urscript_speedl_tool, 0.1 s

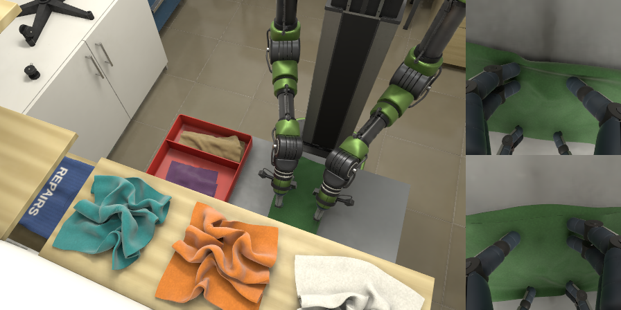R 93 1164 469, 10 100 1, 38 -4 92, 54, tips 0 -36 146, 12 35 146, -12 35 147. L 208 1164 424, -7 99 8, -38 5 -92, 53, tips 0 36 145, 12 -34 146, -12 -34 146. Base. Camera 1183, -7 88 48, 100 8 0

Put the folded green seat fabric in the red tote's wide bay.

speedl(in_tool([0.000, 0.000, 0.000, 0.00, 0.00, 0.00]), a=5) # right
rq_move(145) # right
set_thumb([0.000, 0.000, 0.000]) # right
set_index([0.000, 0.000, 0.000]) # right
set_middle([0.000, 0.000, 0.000]) # right
speedl(in_tool([0.000, 0.000, 0.000, 0.00, 0.00, 0.00]), a=5) # left
rq_move(147) # left
set_thumb([0.000, 0.000, 0.000]) # left
set_index([0.000, 0.000, 0.000]) # left
set_middle([0.000, 0.000, 0.000]) # left
set_base([0.000, 0.000, 0.00])
